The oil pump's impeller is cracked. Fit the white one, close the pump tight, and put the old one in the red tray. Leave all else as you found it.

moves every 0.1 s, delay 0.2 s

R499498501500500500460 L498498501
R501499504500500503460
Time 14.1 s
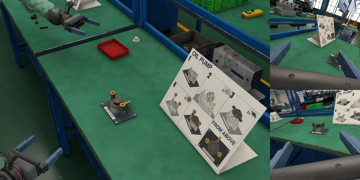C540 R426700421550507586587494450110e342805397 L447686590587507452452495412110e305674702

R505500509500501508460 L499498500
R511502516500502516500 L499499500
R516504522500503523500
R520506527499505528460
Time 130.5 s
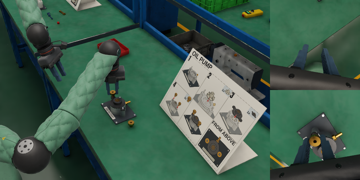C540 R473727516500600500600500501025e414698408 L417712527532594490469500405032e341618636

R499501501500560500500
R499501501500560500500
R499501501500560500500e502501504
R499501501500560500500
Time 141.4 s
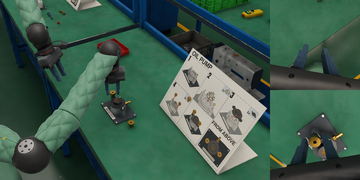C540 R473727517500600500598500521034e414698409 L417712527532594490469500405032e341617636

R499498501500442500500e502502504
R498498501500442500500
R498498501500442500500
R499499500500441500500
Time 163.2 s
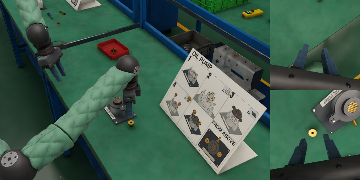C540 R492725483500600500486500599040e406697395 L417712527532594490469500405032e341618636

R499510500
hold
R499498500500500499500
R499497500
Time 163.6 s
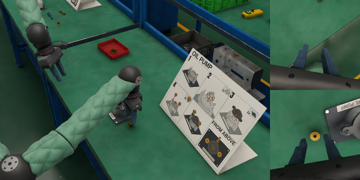C540 R493733482500600500457500590040e405700394 L417712527532594490469500405032e340618636

R499499500
R499505501
R499512501
R499513501
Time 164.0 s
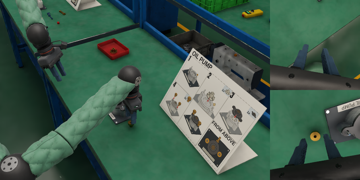C540 R493733482500600500457500590040e405700393 L417712527532594490469500405032e340618636

R499511500
R499506501
hold
hold
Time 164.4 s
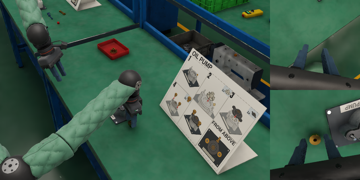C540 R494739482500600500457500590040e405702393 L417712527532594490469500405032e341618636

R498498500500500500460
hold
R499498500
hold
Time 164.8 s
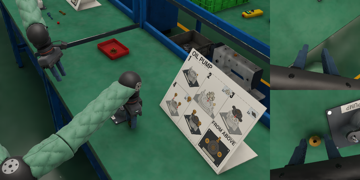C540 R494740482500600500457500590038e405703393 L417712527532594490469500405032e340618636

R499497501
R498494501
R498490501
R499485500
R499483500
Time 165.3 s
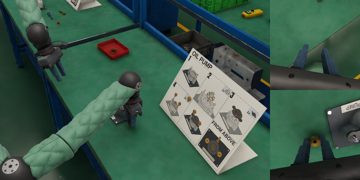C540 R494739482500600500457500590024e405702393 L417712527532594490469500405032e340618636

R499484501
R499486501
R499491501
hold
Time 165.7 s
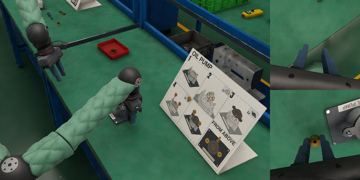C540 R494734482500600500457500590024e405701394 L417712527532594490469500405032e340618636

hold
R498490500
R498480502
R494470508500498500500e507489511
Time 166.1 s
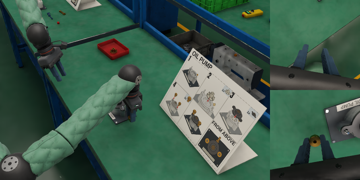C540 R494732482500600500457500590024e406700394 L417712527532594490469500405032e341618636

R489467516499496500500
R483474526499494500500
R479487533500492500500
R481497530500493500500
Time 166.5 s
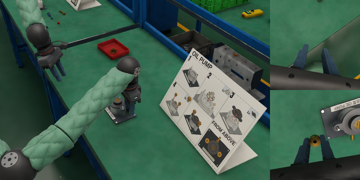C540 R492723485500600500455500589024e407696396 L417712527532594490469500405032e340618636

R487499520500495500500
R493498509
hold
R498497501
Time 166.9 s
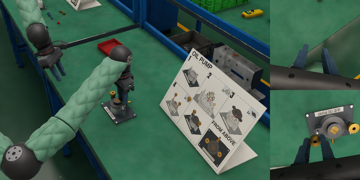C540 R485720496500600499447501585024e409695400 L417712527532594490469500405032e340618636

hold
R499499501
R499504501
R499508501
R499509501
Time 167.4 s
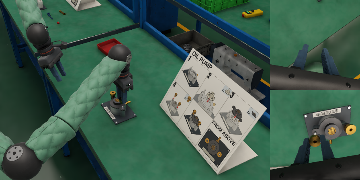C540 R484720497500600500446500584024e409695400 L417712527532594490469500405032e340618636

R499507501
R499506501
R499505500
R498505500
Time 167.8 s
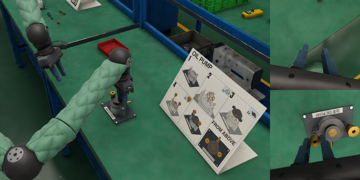C540 R485724497500600500446500584024e409697400 L417712527532594490469500405032e340618636

R498505501
hold
R498499501501504500500
R498499501500523500500
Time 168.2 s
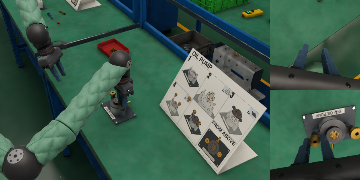C540 R485727497500600499446501584024e409698399 L417712527532594490469500405032e340618636

R498499501500544500500e502501503
R499499502500556500500 Le508505499
R499499501500559500500e503501505
R499499501500559500500
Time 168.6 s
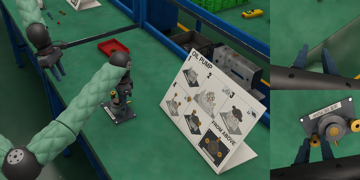C540 R485727497500600500474500597023e409698399 L417712527532594490469500405032e341618636

R499499501500560500500
R499499501500559499500
R499499501500558499500e503501505
R499499501500560500500
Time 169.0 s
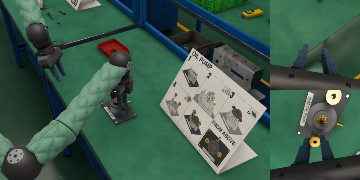C540 R485727497500600500555500584023e409698399 L417712527532594490469500405032e341618637

R499499501500559500500
R499499501500559499500
R498499501500559499500e502501503
R498499501500558499500
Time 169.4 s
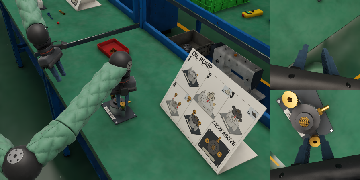C540 R485727497500600500599500516023e409698399 L417712527532594490469500405032e340619637

R498499501500559500500
R498499501500560500500
R498499501500560499500e502501503
R498499501500560500500
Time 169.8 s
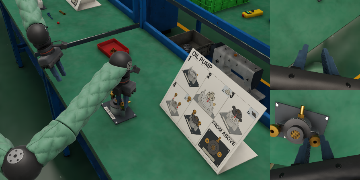C540 R485727497500600500579500438023e409698399 L417712527532594490469500405032e341618637

R498499501500558500500
R498499501500559500500
R498499501500559500500
R498499501500560500500e503501505
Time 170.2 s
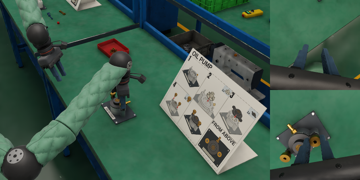C540 R485727497500600500506500400023e409698399 L417712527532594490469500405032e341617636

R498499502500558500500
R498499502500559500500
R498499502500559500500
R498499501500559500500e503500505
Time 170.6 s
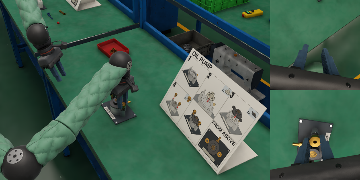C540 R485727497500600500430500428023e409698399 L417712527532594490469500405032e341618636

R498499501500555500500
R498499501500537500500
R498499502500515500500
hold
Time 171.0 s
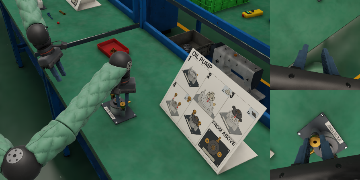C540 R485727497500600500400500502023e409697399 L417712527532594490469500405032e341618637

hold
R498500502500499500511
hold
hold
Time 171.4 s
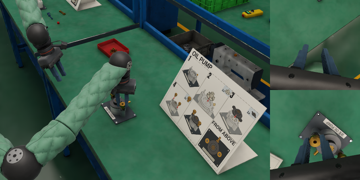C540 R485727497500600500401500515023e409697399 L417712526532594490469500405032e341618637

R499499501
R499497500500496500500
R499497500500477500500
R498498500500456500500
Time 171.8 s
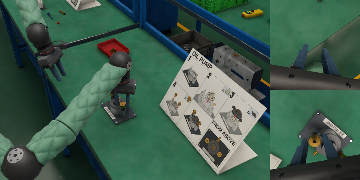C540 R485728497500600500401500514034e409697399 L417712527532594490469500405032e341618637

R499498500500444500500
R499498500500441500500e503500505
R499498501500440500500
R499497501500440500500
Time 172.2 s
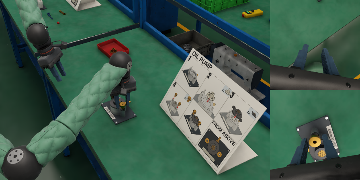C540 R485728497500600500411500455034e409698399 L417712527532594490469500405032e341618636

R498498501500440500500
R498498500500441500500
R499499500500441500500e501501502
R499498501500440500500
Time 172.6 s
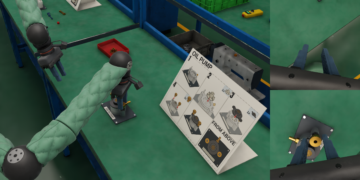C540 R484727497500600500474500403034e409698399 L417712527532594490469500405032e340619637

R499498501500441500500
R498498501500441500500
R499498500500441500500
R499498500500441500500
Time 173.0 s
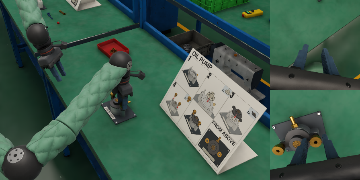C540 R485728497500600499554500416034e409698399 L417712527532594490469500405032e341618636

R499498501500441500500e501501502
R498498501501440500500
R498498501500441500500
R498499500500442500500
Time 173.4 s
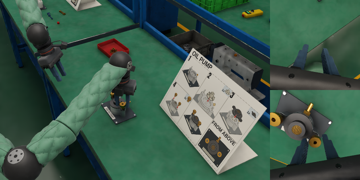C540 R485727497500600500599500485034e409698399 L417712527532594490469500405032e341618636

R499498501500440500500
R499498500500440500500
R499498501500441500500e503500505 Le505506499
R499498501500441500500
